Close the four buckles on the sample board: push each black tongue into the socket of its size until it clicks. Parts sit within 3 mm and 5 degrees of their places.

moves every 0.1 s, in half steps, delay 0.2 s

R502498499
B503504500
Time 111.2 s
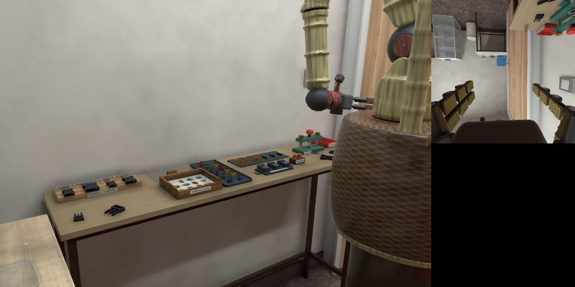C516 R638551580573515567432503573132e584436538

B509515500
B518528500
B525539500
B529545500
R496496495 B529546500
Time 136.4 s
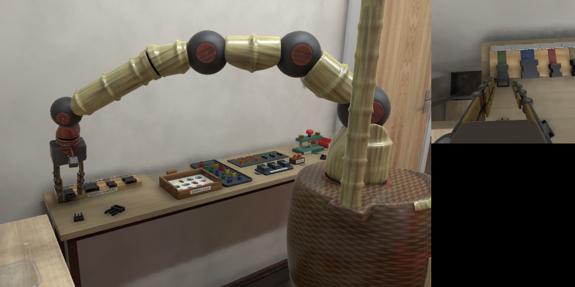C516 R389610498483595527584499554044e498502475

hold
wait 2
R508488494
R513480485500502500497
R522474467
R531476453500504500500
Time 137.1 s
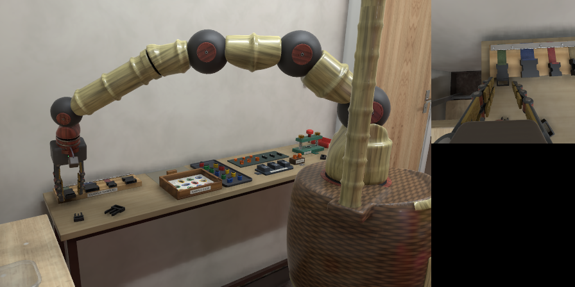C516 R389609497483595527584499554044e499502474

R542484434500508500500
R549492420499510498500
R549498420497508499500
R543498427497508499500
R537500443499508498500
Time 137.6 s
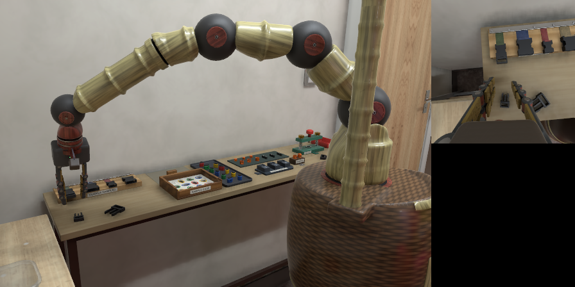C516 R398606481485595528587499549041e503493467

R531500453499510498500
R522506467499508498500
R514506482498508501500
R508506494498506501500
R504502500500506500500
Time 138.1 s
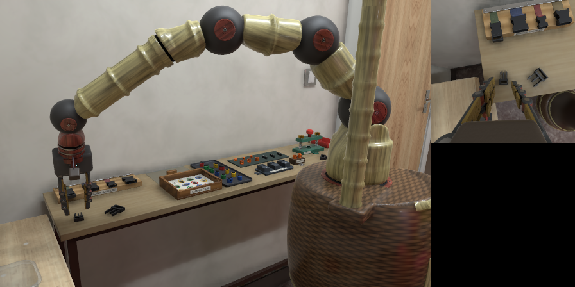C516 R406607469487595529590499543041e507489460

hold
hold
hold
R504496500
hold
hold
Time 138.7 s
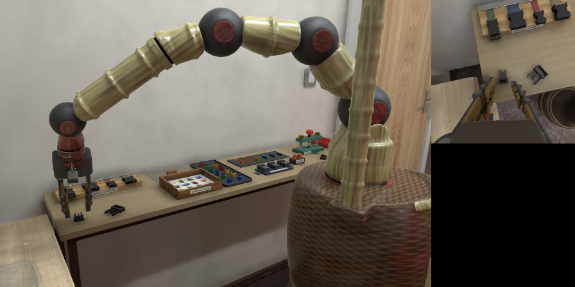C516 R406609469488595529592499540041e506491459

R500508504
R500520509498498501500
R501528511
R500524509498500501460
R500514504500500500500
R502504504
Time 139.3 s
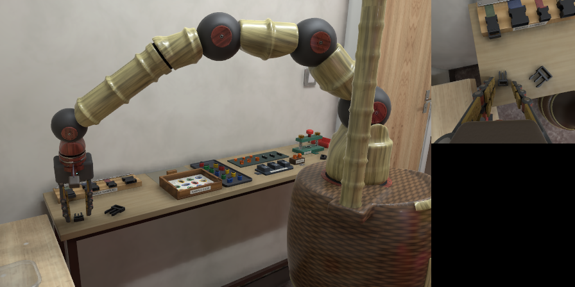C516 R406613470488595528591500541041e505493460

hold
hold
hold
hold
R503486501
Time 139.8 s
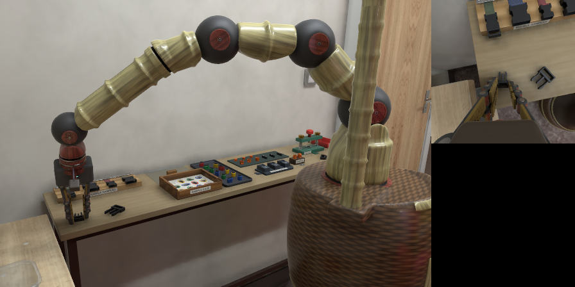C516 R405615471488595528591499541027e504495460

R506476504
R513468518500498500500
R524470537500496500500
R534478559500492500500
R544490575500492500500
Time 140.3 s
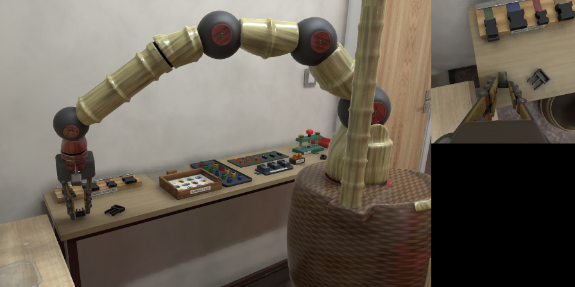C516 R406612472488595528591499541026e506492461

R550498587500492500500
R551496591500492500500
R550496587500490500500
R546496580502492499500
R536496567502492499500
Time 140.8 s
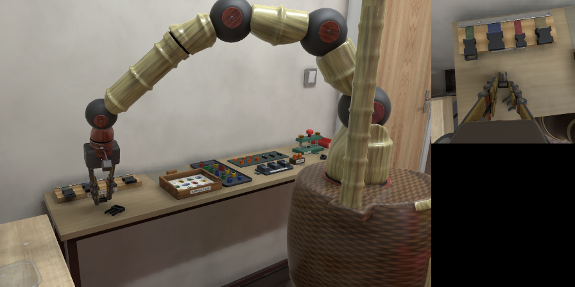C516 R418610494485595526588500548026e513482471

R525498554502492499500
R511498539500494500500
R500496529500496500500
R497494517
R498494510
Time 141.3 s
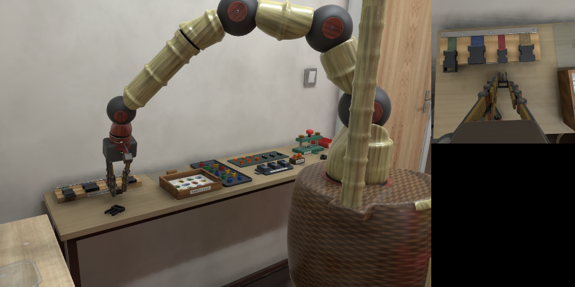C516 R424611507484595526584500554026e517478480

hold
hold
hold
hold
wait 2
R498496505500498500500
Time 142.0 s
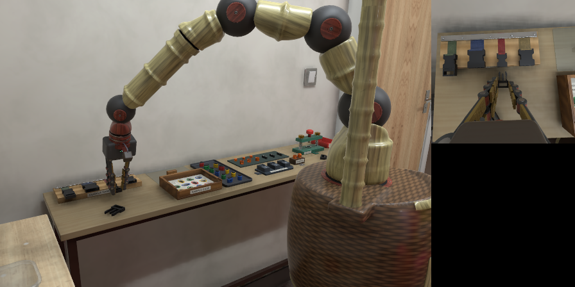C516 R423610510484595526584500555026e517479481

R494496511
R493498514
R495498513
R494496511
R496492511
R499494507
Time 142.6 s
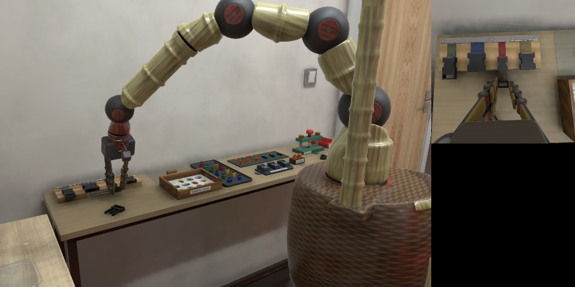C516 R421611512484595525583499555026e516480482

hold
hold
hold
R498496505
R495496513
